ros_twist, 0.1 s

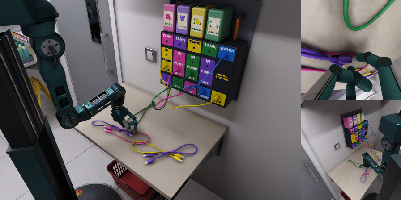R 361 63 925, 46 -30 -83, 78 -32 54, 31, tips 0 29 106, 18 11 153, -19 11 152. Base. Camera 338 -815 1713, 12 82 -56, 99 -16 -2

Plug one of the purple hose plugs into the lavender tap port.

twist: {linear: {x: -0.002, y: 0.002, z: -0.023}, angular: {x: 0.00, y: 0.00, z: 0.00}}
gripper: {position: 0.032}
thumb: {thumb_x: 0.000, thumb_y: 0.000, thumb_z: 0.000}
index: {index_x: 0.000, index_y: 0.000, index_z: 0.000}
middle: {middle_x: 0.000, middle_y: 0.000, middle_z: 0.000}
cmd_vel: {linear: {x: 0.000, y: 0.000}, angular: {z: 0.00}}
